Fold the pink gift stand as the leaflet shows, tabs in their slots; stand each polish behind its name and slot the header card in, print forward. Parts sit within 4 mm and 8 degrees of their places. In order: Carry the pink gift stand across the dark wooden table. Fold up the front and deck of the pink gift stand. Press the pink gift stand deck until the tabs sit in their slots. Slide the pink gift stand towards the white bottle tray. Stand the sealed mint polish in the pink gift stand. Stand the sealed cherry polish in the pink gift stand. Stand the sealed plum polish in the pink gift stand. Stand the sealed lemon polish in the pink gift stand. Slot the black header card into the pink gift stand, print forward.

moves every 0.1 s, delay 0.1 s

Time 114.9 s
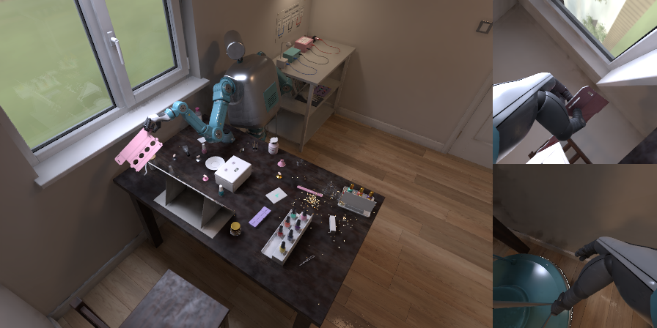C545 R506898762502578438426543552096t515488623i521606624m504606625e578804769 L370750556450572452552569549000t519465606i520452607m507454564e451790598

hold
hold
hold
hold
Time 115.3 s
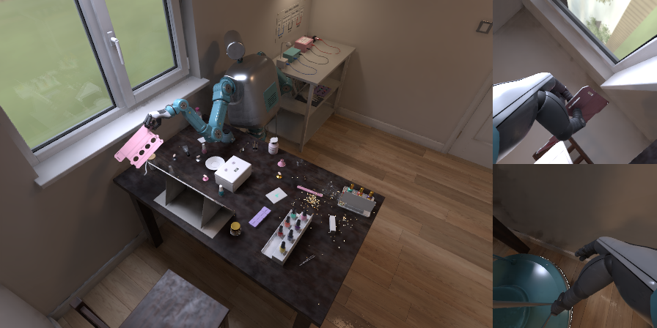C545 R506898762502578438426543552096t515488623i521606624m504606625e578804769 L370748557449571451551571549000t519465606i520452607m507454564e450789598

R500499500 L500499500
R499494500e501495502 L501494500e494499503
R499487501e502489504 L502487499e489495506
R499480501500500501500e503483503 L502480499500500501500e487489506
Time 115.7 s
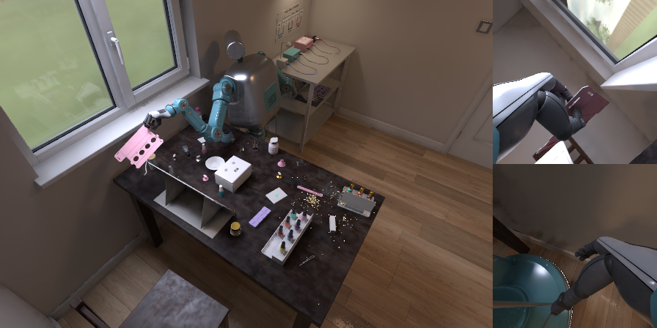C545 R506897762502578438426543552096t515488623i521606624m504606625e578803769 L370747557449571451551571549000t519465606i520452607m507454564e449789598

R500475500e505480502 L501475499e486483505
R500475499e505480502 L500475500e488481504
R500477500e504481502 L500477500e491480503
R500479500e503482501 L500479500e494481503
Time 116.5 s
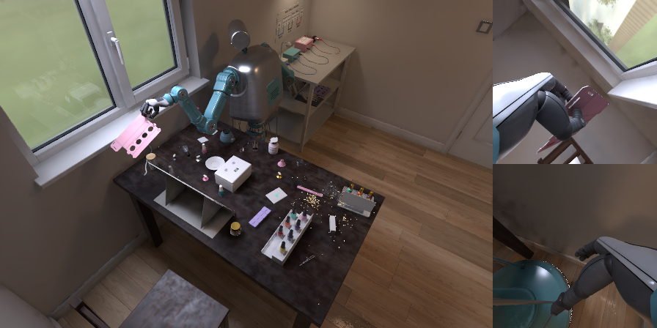C545 R506878762502579438426543552096t515488623i521606624m504606625e581787770 L371728556449570451550571549000t519465606i520452607m507454564e441775602

R501481500e502482502 L499480500e493481505
R501482499e501482502 L499482501e492483507
R501486499500500499500e499484502 L499487501e494486510
Re498491503 L499493501500500499500e493493510
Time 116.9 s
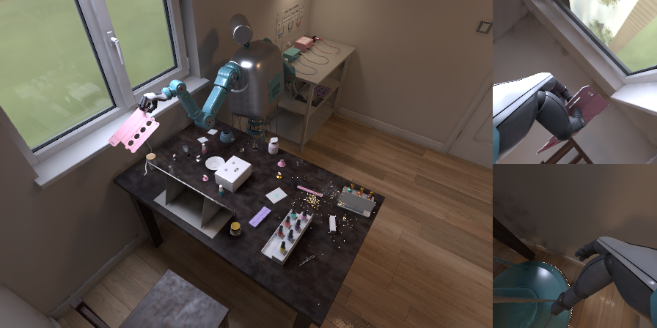C545 R506870762502578438426543552096t515488623i521606624m504606625e582779771 L371719556449570451550571549000t519465606i520452607m507454563e438767604

Le494498506
hold
hold
hold
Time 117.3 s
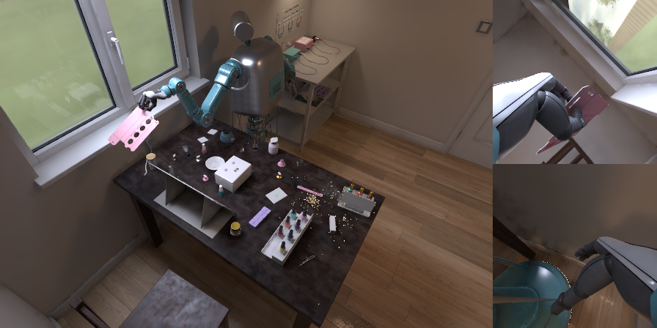C545 R506868762502578438427543552096t515488623i521606624m504606625e582777772 L370718557450571451551570549000t519465606i520452607m507454563e436765607

hold
L500500500
hold
hold
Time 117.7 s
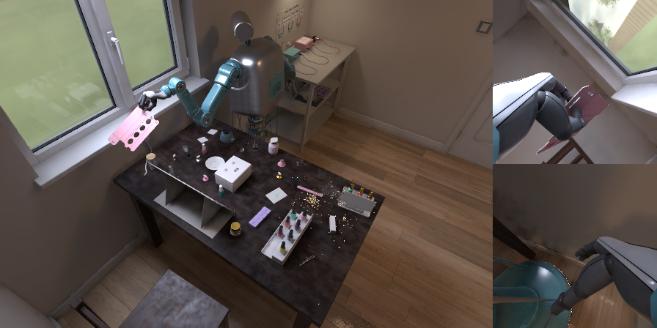C545 R506868762502578438427543552096t515488623i521606624m504606625e582777772 L370718557449571451551570549000t519465606i520452607m507454563e436765607

hold
hold
hold
hold
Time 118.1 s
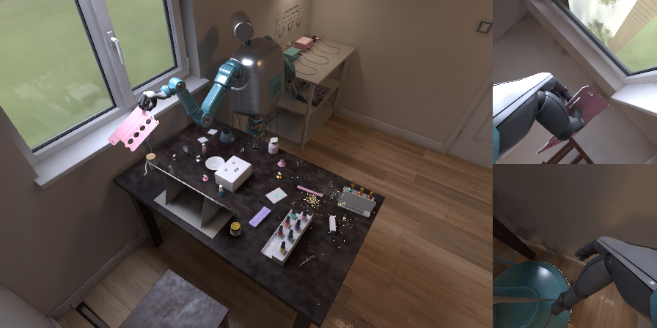C545 R506868762502578438426543552096t515488623i521606624m504606625e582777772 L370718557449571451551570549000t519465606i520452607m507454563e436765607

hold
hold
hold
hold
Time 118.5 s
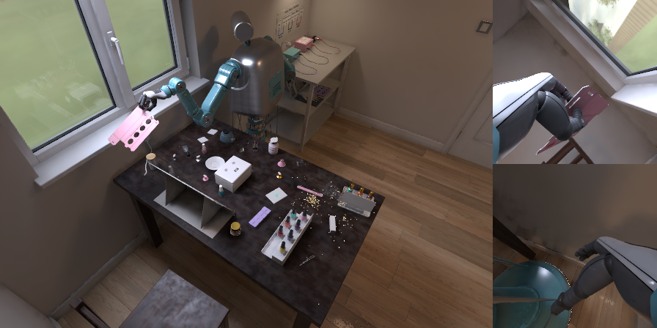C545 R506868762502578438426543552096t515488623i521606624m504606625e582777772 L370718557449571451551570549000t519465606i520452607m507454563e436765607

hold
hold
hold
hold
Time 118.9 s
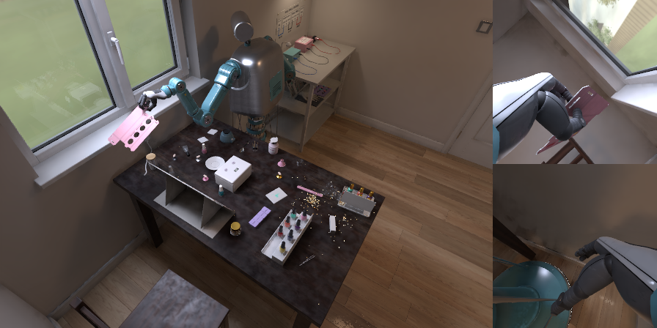C545 R506868762502578438426543552096t515488623i521606624m504606625e582777772 L370718557449571451551570549000t519465606i520452607m507454563e436765607

B498500500
B495500500
B492501500
B488501500
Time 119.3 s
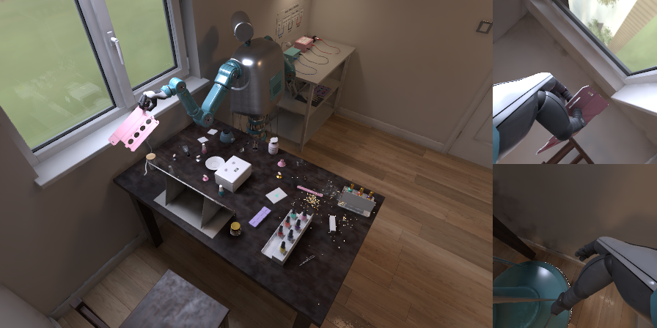C545 R507868762502578438427543552096t515488623i521606624m504606625e583777771 L371718556449571451551570549000t519465606i520452607m507454563e437765606

B484501501
B480501501
B477501500
B474502500
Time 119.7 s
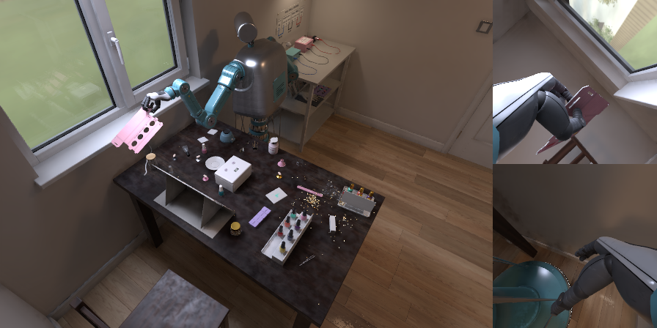C545 R513868758502578438426543552096t515488623i521606624m504606625e588777767 L377718552450571451551570549000t519465606i520452607m507454563e443765602

B470502501
B467502501
Lt503484489i502509495 B464502501
B460503501
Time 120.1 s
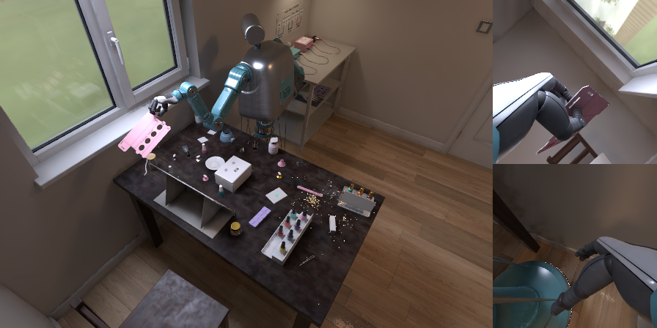C545 R524868750503578438426543552096t515488623i521606624m504606625e599777760 L388718544450571451551570549000t519465606i520452607m507454563e454765595

B457503501
B455503501
B452503501
B449503501
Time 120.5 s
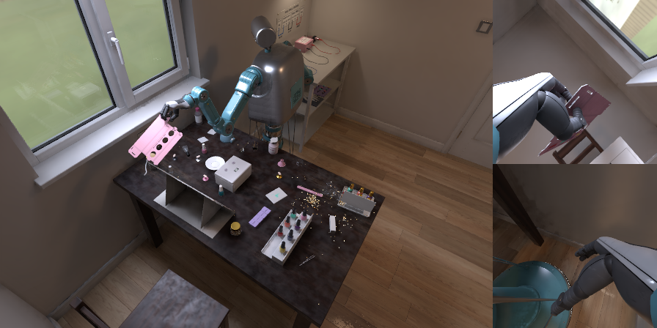C545 R539868739503579438426543552096t515488623i521606624m504606625e614777750 L405718533450571451551570550000t520464606i520452608m507454563e470765584

B446503501
B444504501
B442504501
B439504501
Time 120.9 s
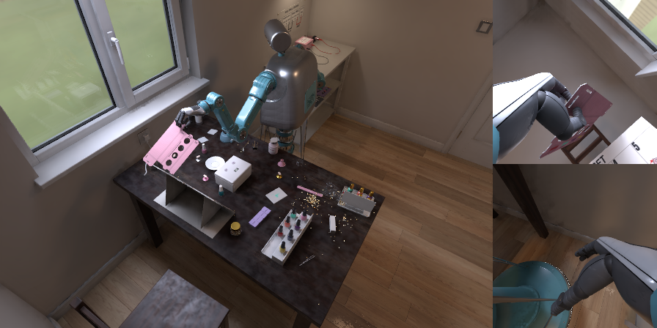C545 R559868726503578438426543551096t515488623i521606624m504606625e634777736 L425718519450571450551571550000t520464605i520452608m507454563e490765570

B437504502
B436504502
Lt500485491i502510494 B434504501
B432504501
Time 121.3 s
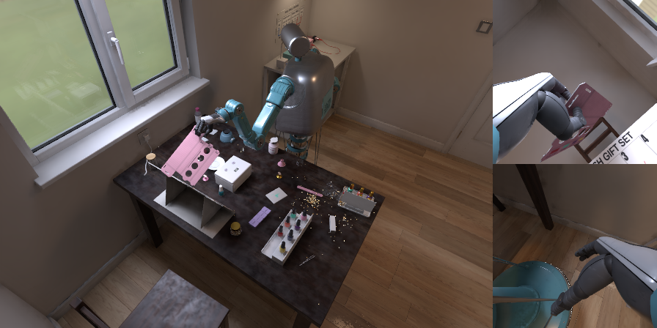C545 R582868710503579438426543551096t515488623i521606624m504606625e657777721 L449718503450571450550570550000t520464605i520452608m507454563e514765554

B431504502
B430504502
B429505501
B428505501
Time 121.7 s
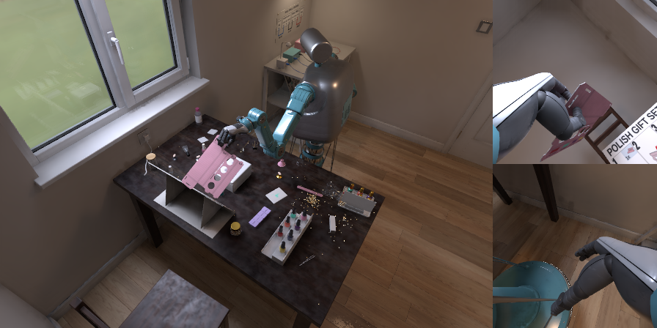C545 R608868693503578438425543551096t515488623i521606624m504606625e683777705 L476718485450571450550570550000t520464605i520452608m507454563e541765537

B428504502
B427504502
B426505502
B426505501
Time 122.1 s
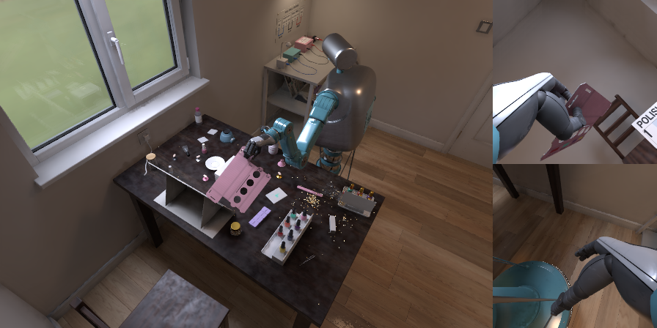C545 R635868676504578438425543550096t515488623i521606624m504606625e710777687 L504718467451571450550571550000t520464605i520452608m507454563e569765519

Li502510493 B427505501
B427504502
B427504502
B428505502
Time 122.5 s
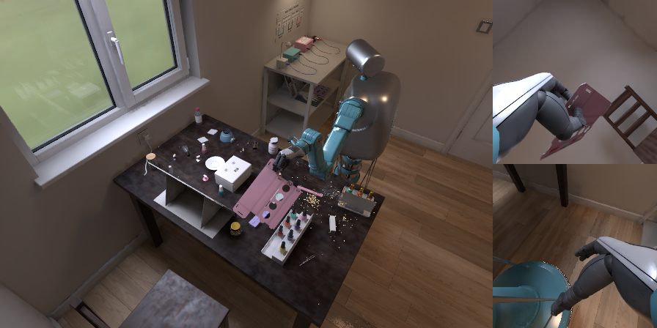C545 R663868657504578438425543550096t515488623i521606624m504606625e738777669 L533718448451571449550570551000t520464605i520452608m507454563e597765500

B429505501
B430504501
B431504502
B432504502
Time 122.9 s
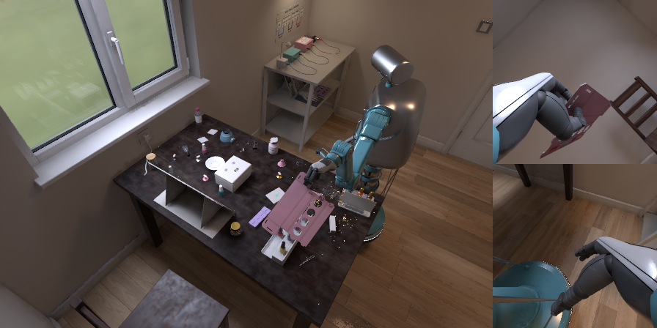C545 R690868640504579438425543550096t515488623i521606624m504606625e765777652 L561718430451571449549570551000t520464605i520452608m507454563e625765483

B433504501
B435504501
B437504501
B439504502
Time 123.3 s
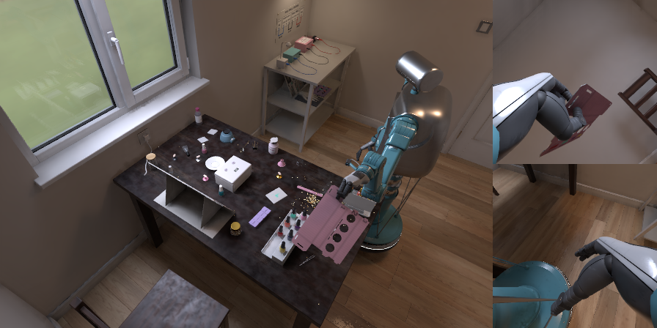C545 R715868624505579438425543549096t515488623i521606624m504606625e790777636 L587718413451571449549570551000t520464605i520452608m507454563e651765466

B441504502
Lt500485491i502511492 B444504501
B446504501
B448503501
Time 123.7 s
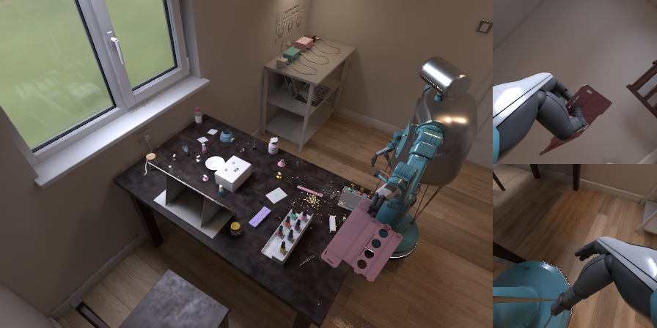C545 R738868610505579438424543549096t515488623i521606624m504606625e812777623 L611718398452571449549570551000t520464605i520452608m507454563e674765452

B451503501
B454503501
B457503501
B460502501
